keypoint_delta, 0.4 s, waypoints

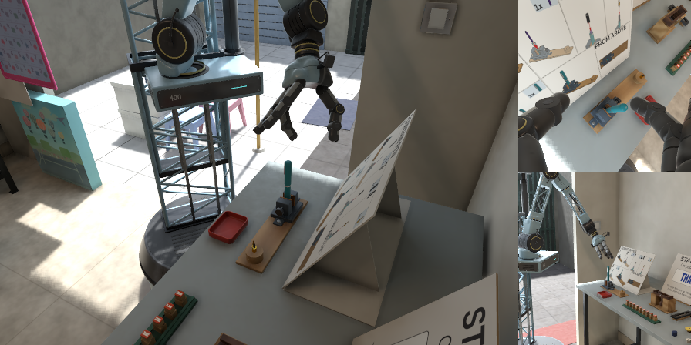R 111 408 760, 2 76 -64, -94 -22 -28, 83, tips 0 -61 176, 30 119 162, 0 46 178, -30 119 162. Camera 638, -1 57 82, 100 2 0

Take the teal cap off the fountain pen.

R453505475484514537546538537t500515500i500505495m500481500r500505495
